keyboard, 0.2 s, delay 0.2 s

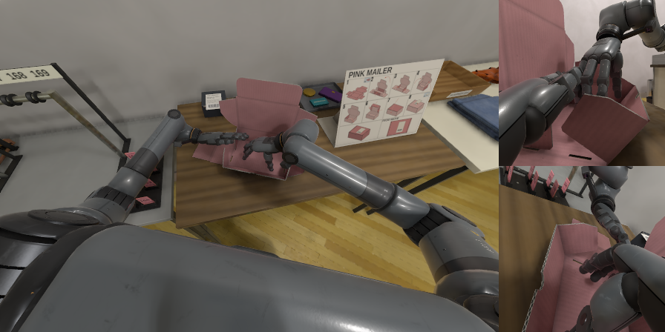R 36 533 354, -8 100 -2, -86 -6 50, 96, tips 17 -8 123, 29 104 124, 6 105 125, -18 105 121. L -86 555 400, 58 66 -48, -81 47 -34, 28, tips 58 -103 74, 33 -143 97, 6 -153 101, -22 -147 94. Base. Head 12 58. Camera 1371, 0 85 53, 100 0 0

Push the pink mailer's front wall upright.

R> a23 r3 s37 L> x1
